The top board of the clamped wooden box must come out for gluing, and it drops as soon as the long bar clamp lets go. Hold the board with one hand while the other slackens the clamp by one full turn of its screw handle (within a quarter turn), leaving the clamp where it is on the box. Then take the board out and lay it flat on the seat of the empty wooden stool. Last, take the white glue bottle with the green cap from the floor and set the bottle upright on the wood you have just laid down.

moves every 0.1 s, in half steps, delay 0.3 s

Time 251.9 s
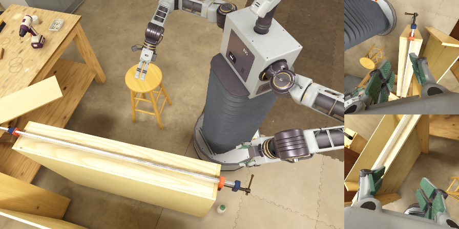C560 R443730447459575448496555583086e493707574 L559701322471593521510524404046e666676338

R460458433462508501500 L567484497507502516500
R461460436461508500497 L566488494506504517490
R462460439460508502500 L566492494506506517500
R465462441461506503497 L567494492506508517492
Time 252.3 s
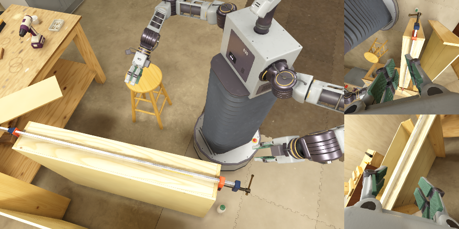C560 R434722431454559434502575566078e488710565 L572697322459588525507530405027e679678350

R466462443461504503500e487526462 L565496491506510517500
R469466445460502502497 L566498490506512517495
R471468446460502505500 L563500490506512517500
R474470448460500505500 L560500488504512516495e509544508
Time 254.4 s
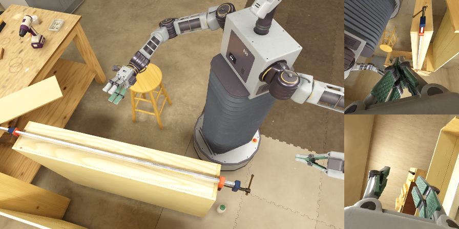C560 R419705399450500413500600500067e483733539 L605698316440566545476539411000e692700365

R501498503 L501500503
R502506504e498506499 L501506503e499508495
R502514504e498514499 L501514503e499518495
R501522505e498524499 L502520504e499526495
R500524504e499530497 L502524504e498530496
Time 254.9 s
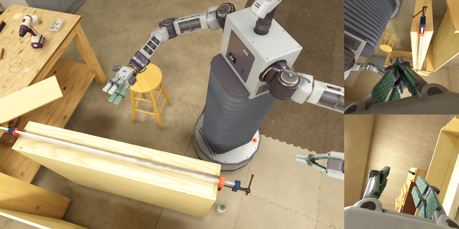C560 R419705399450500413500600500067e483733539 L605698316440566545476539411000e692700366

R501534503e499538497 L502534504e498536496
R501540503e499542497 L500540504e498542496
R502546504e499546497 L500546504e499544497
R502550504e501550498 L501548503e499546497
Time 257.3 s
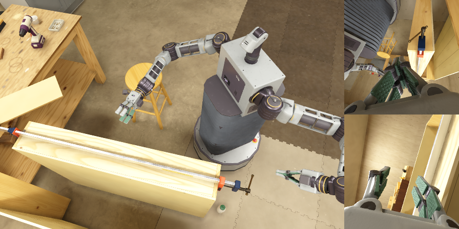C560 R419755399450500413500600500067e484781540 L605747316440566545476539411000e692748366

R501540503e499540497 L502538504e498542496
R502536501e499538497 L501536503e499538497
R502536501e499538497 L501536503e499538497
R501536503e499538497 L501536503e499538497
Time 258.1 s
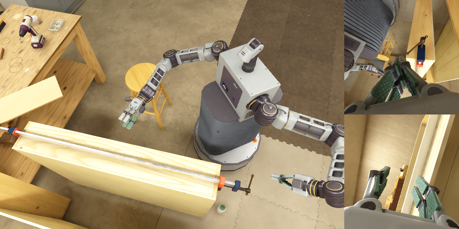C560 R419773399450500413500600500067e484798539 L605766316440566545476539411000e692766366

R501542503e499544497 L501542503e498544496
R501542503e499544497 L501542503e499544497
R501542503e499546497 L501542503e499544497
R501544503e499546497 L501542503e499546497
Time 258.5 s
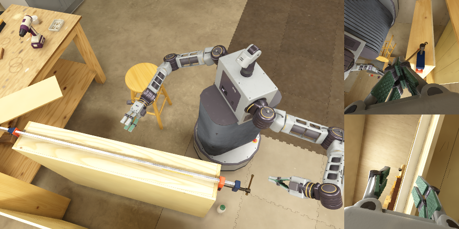C560 R419782399450500413500600500067e483808540 L605775316440566545476539411000e692775366

R502544501e499546497 L501542503e499544497
R501540503e499544497 L501540503e498544496
R501536503e499540497 L502536504e498542496
R501530503e498536499 L502530504e498538496
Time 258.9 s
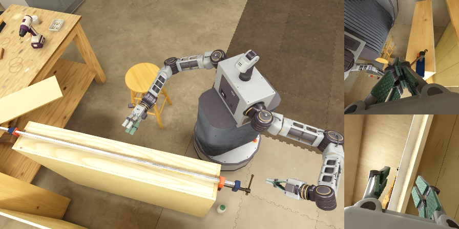C560 R419792399450500413500600500067e484818540 L605785316440566545476539411000e692784366

R501522503e497530498 L501524503e497532494
R501516503e498522499 L501516503e497524494
R501508503e498512499 L501510503e499512495
R502502504
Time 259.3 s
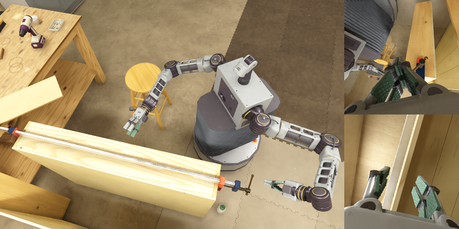C560 R419800399450500413500600500067e483826539 L605793316440566545476539411000e692793366

hold
R502498501
hold
hold
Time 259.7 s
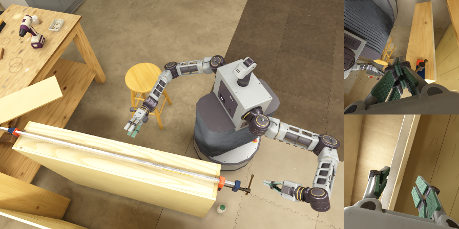C560 R419802399450500413500600500067e483829540 L605795316440566545476539411000e692797365

E501499
E508484
E522457
E536428
E543415
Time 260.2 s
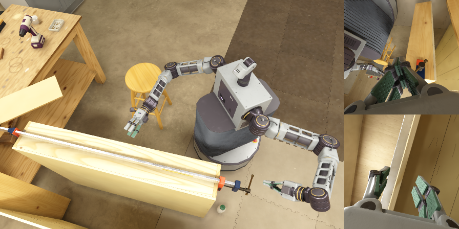C560 R419802399450500413500600500067e483829539 L605795316440566545476539411000e692797366

E538424
hold
hold
hold
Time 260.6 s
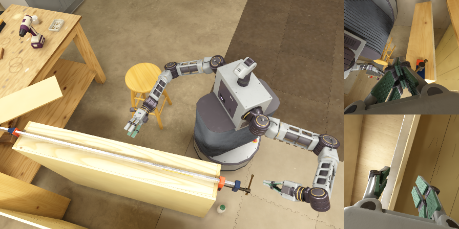C560 R419802399450500413500600500067e483829539 L605795316440566545476539411000e692797366

hold
hold
hold
hold
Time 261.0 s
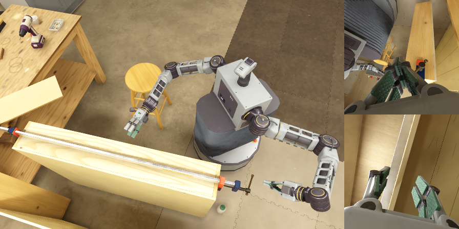C560 R419802399450500413500600500067e483829539 L605795316440566545476539411000e692797366

R492498488 L492506509
R483496471500500500495 L483516517
R472496451 L472526523
R465496440500500500493 L466532529
R464496436 L459534531
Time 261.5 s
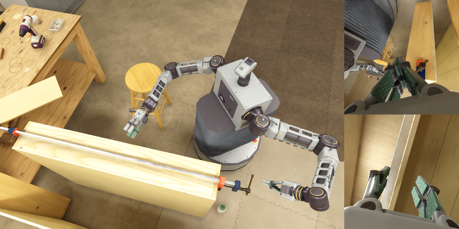C560 R417802397450500413500600500067e483829538 L604796317440566545476539411000e692797366

R465496437 L456530531e492540488
R468494445 L460522526
R473494455499500501497 L466514520
R481494470 L475508516
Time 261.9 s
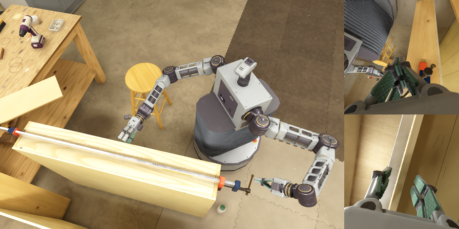C560 R410802384450500413500600500059e480825525 L596803323441567545476539411000e693799367

R488496481 L484504512
R495498490 L492500506
hold
hold
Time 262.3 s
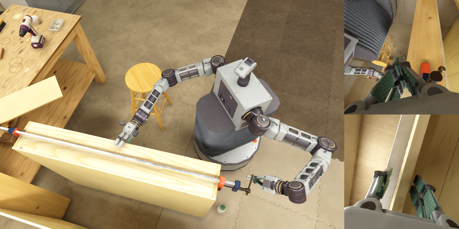C560 R405802375451500413499600500056e479820514 L589807326440567545476539411000e692803365

R500496503499500499460
R500496503499500499460
R501496501500500500460
R503496503500500500462
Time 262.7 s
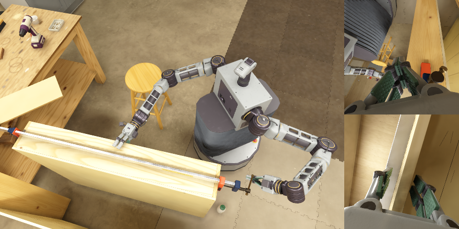C560 R405802374451500413499600500056e479820512 L588807326440567545476539411000e692803365

hold
hold
hold
R503494503499500499500
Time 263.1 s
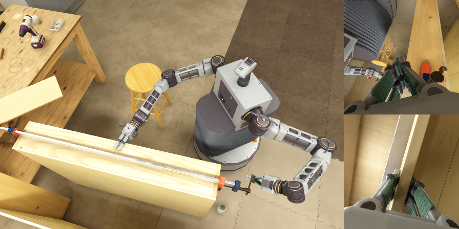C560 R404802374450500413499600501019e479820512 L588807326440567545476539411000e692803365

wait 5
L503496503
hold
hold
hold
R503492503496500499500 L499482499
R503488503494500500500 L497464495
R503486503492500500500 L494448486
R502484504489500501500 L492440476
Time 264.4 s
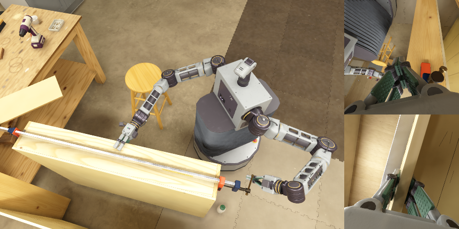C560 R404802374450500413499600501019e479820512 L588807326440567545476539411000e692803365

R503482503 L491442465
R503480503 L490448457
R503480503490500499500 L486460447
L485474441
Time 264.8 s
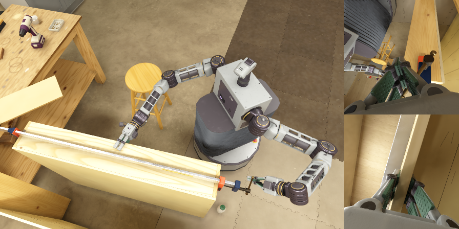C560 R404802374451498413498600499019e479821512 L587796322441567545476539411000e689801359

L485490439
L485504439
L487522443
L489536450
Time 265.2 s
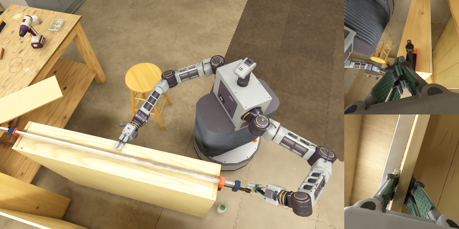C560 R404803374451499413499600500019e479821512 L584790310441567545476539411000e682797349

L492548461
L493556472
L496564486
L501566499
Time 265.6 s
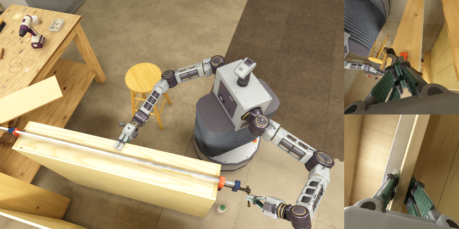C560 R404802374450499413499600500019e479821513 L581796298441567546476539411000e676796342

L506564514
L513560525
L518556534
L521558543
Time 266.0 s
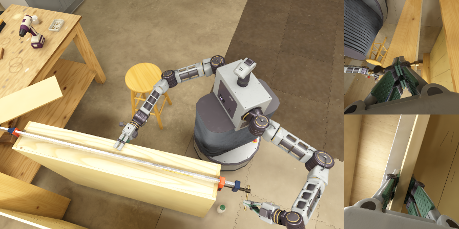C560 R404802374450499413499600500019e479821513 L579810295441566545476539411000e677797343

R501482501 L526554552
L528548562
R501482501 L522508568
L521484572
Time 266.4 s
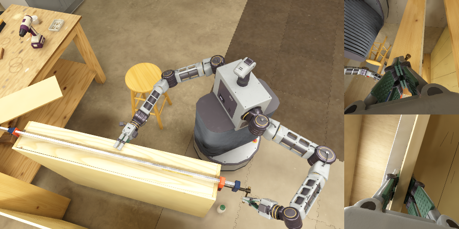C560 R404802374450499413498600500019e479821512 L582819302440565545477541411000e682798349

L520472568e524510540
L519464563e520510534
L516452554
L513444546e503516508
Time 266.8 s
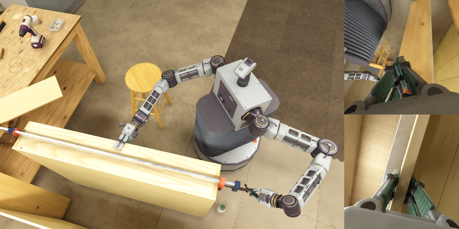C560 R404802374451499413498600499019e479821513 L587823315440567545477539411000e690799361

L506434529e492526485
R501484501 L500430516
L493434502
L493446496
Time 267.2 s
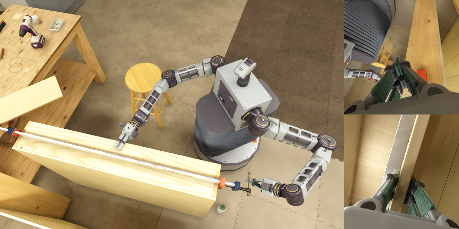C560 R404802374451499413498600499019e479820513 L589813325440567545477539411000e693801368

L493460493
L494472495
L496482499
L499490501
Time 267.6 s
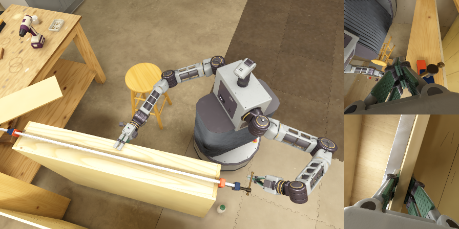C560 R404802374451499413498600499019e479821513 L589803325441567545477539411000e691802364

hold
hold
hold
hold
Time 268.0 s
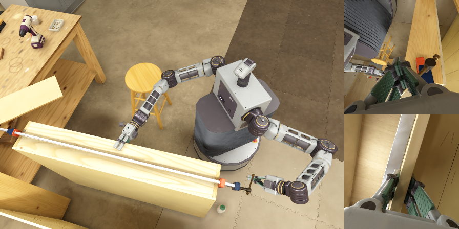C560 R404802374451499413498600499019e479821512 L588800324441567545477539411000e690801362

hold
hold
hold
E496500
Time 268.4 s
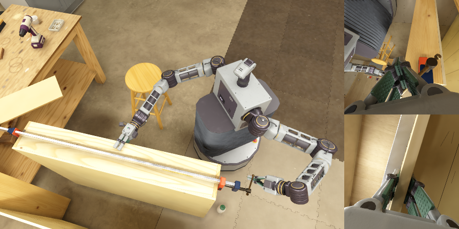C560 R404802374451499413498600499019e479821513 L588800324440567545476539411000e690801362

E478503
E447508
E412514
E385519
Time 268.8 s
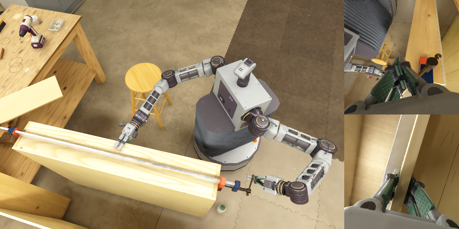C560 R404802374451499413498600499019e479821512 L588799324440567545476539411000e690801361

E374521
E379520
E402516
E437510
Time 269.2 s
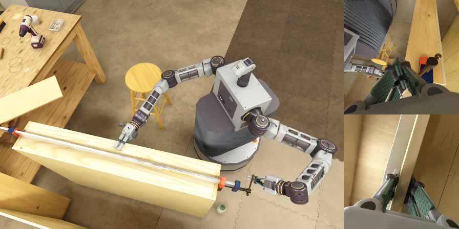C560 R404802374451499413498600499019e479821512 L588800324440567545476539411000e690801361

hold
hold
hold
hold
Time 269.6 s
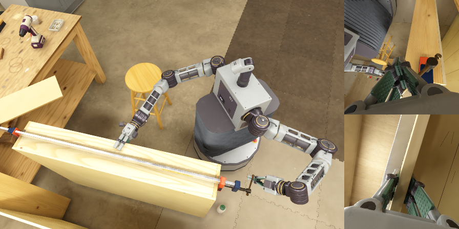C560 R404802374451499413498600499019e479821512 L588800324440567545476539411000e690801361

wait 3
R502482502e509526483
Re513538477
Re517544477
R502480504e516542475
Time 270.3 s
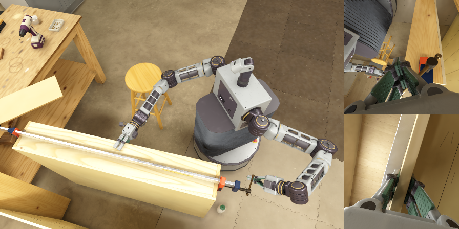C560 R404802374451499413498600499019e479821512 L588800324440567545476539411000e690801361

R500480504e516540473
R500480504488502501500e518540471
Re518538471
Re520538467
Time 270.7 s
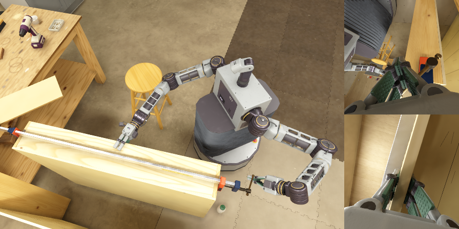C560 R405802373451499413499600500019e481827510 L588799324440567545476539411000e690801361

R500480504e524542462
R500480504e526540462
Re528538460
R500478504e527536458
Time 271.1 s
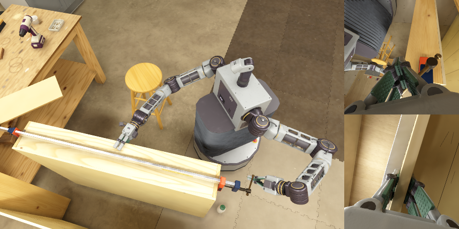C560 R405802373451499413499600500020e484833506 L588800324440567545476539411000e690801361

Re529534458
R498478506e529530456
Re531526456
Re531524456
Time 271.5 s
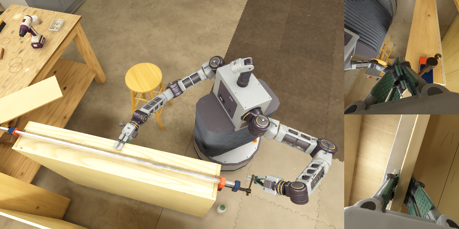C560 R405802373451500413499600500020e488839500 L588800324440567545476539411000e690801361

R498484506e526520466 L514494499
R498494506488502503500 L532490494
R498508508488502505500 L549478485
R498524508490504507500 L561464476
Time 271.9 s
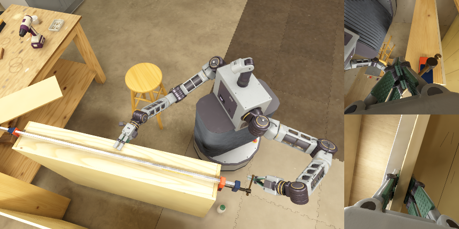C560 R405802373451500413499600501020e494845493 L588800324440567545476539411000e690801361

R499538510493504508500 L558458472
R499546510493504508500 L549458475
R499554512493502508500 L535464480
R501560512493502510500e509522521 L525474486
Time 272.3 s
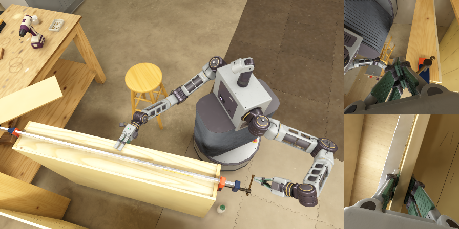C560 R405806373452497413496600499020e495848493 L597796320440566545476539411000e691802363

R506554530493502508500 L514484495
R515536553492502506500 L506490500
R523510575 L504494504
R527488586
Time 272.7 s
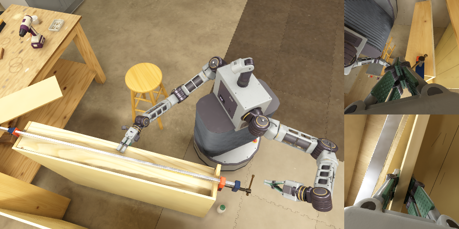C560 R405817375451495413490599500019e497852498 L604790316440566545476539411000e690800361

R527474588
R527468584
R527462580
R527458578492502504500
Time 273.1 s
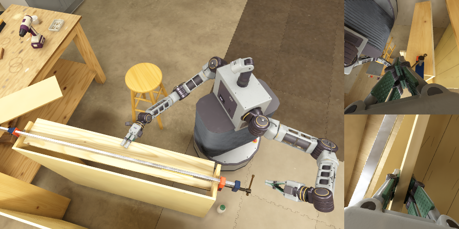C560 R408826389452495413488599501019e500861511 L605789315440566545476539411000e690800361

R525450577492502502500e517514547
R524442571490500501500e512510539
R522434563488500499500
R518428559488502497500
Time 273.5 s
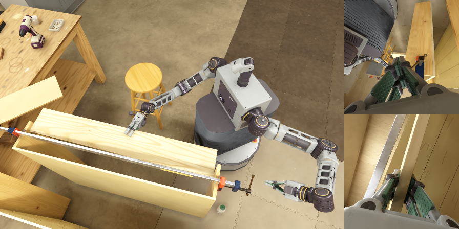C560 R413822406451495413489599501019e504865524 L605789315440566545476539411000e690800361

R513426555490504497500
R513426555490502497500
R514434557490500499500
R510442564490502503500
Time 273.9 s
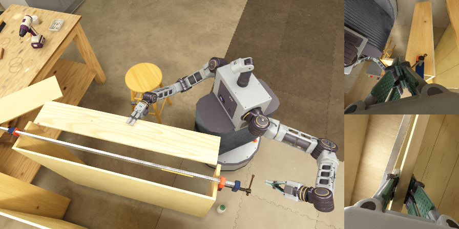C560 R416814418451496413493600500019e506866532 L605789315440566545476539411000e690800361

R503456574492508504500e514504529
R499466584492514504500
R499470588492514504500
R501474588492510506500
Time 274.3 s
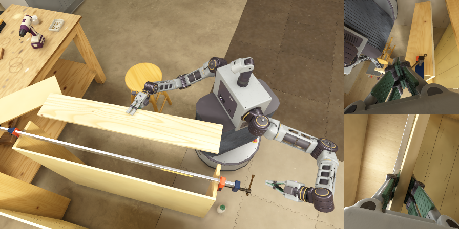C560 R418801432449498414501600497020e504864538 L605789315440566545476539411000e690800361

R501478586492504506500
R499484588495504508500e531504552
R496486592494510506500
R496488592494514506500
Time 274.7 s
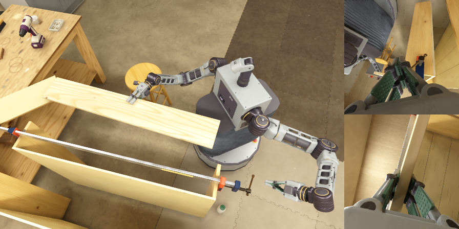C560 R417797451440498420501600497020e509865546 L605789315440567545476539411000e690800361

R498488590492512504500
R497488588492506506500
R499486588494502506500e534504536
R498488590494504506500e536508528
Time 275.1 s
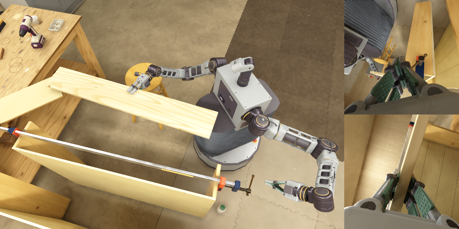C560 R417796469437498423500600497020e514864558 L605789315440567545476539411000e690799361

R496488592494508506500e535512520
R494488593494510506500
R496488590494510506500
R498490590
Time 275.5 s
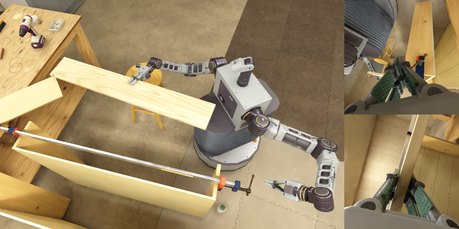C560 R417796486435498424500600497020e521863567 L605789315440567545476539411000e690800361

R498490590494508506500
R497488588494508504500
R497488588
R500490590
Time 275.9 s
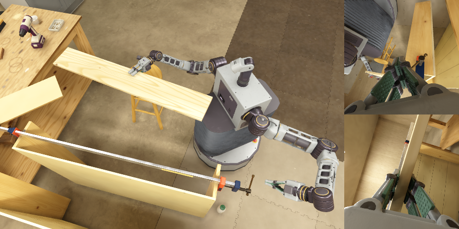C560 R416796505433498426500600497020e527863572 L605789315440567545476539411000e690800361

R500494590494506506500
R499494588
R501498588
R503500588
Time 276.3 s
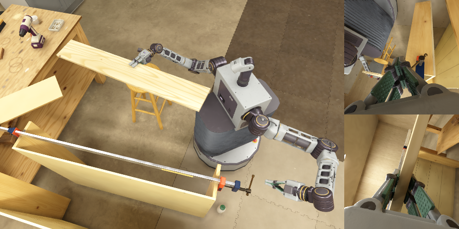C560 R415796524431498428500600497020e531863575 L605789315440567545476539411000e690800361

R505506586
R505510584492506506500
R505516582
R507520580
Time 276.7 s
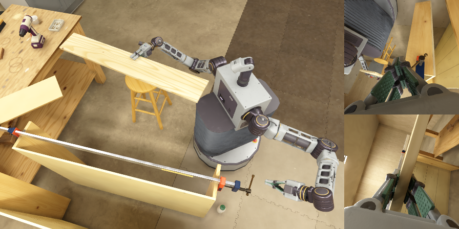C560 R415799545431498428500600497020e533863577 L605788315440567545476539411000e690800361

R511524577494502504500
R513528575
R512532571
R514536569494502506500
